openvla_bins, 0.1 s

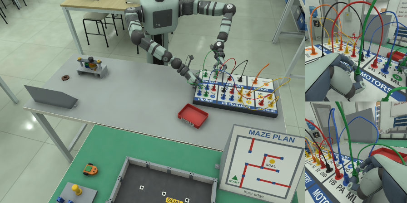R 306 -113 1254, 88 36 32, -2 70 -72, 2, tips 14 28 90, 15 48 91, 6 38 52, -8 37 46. L 406 -179 1310, -55 84 2, -68 -45 57, 3, tips 15 -27 90, 17 -47 91, 6 -38 52, -8 -36 47. Base. Camera 925, -5 -68 -73

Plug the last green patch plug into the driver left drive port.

128 128 128 128 128 128 0 128 128 128 128 128 128 128 128 128 128 128 128 128 128 128 128 128 128 0 128 128 128 128 128 128 128 128 128 128 128 128 128 128 128
